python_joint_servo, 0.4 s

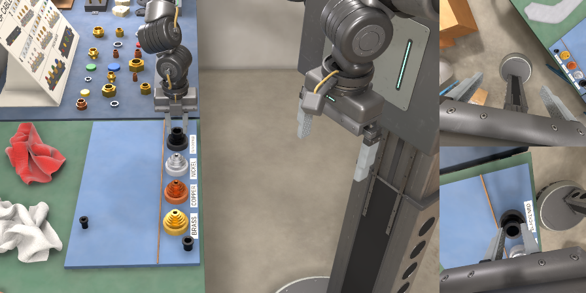R joints 73 79 -120 123 -50 -27 -111, 258 -468 68, -1 -1 -100, -83 55 0, 31. L joints 133 24 -96 131 -70 36 -158, 362 136 465, 0 0 -100, 0 -100 0, 110. Torso joints 904. Camera 895 547 1020, -47 -60 -65, -80 60 2
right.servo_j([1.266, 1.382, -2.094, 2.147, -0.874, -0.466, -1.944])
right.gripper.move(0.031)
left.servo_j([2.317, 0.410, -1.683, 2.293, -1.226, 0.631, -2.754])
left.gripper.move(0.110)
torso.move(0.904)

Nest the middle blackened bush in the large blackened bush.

right.servo_j([1.237, 1.375, -2.100, 2.123, -0.825, -0.468, -1.975])
right.gripper.move(0.023)
left.servo_j([2.318, 0.409, -1.682, 2.295, -1.226, 0.631, -2.751])
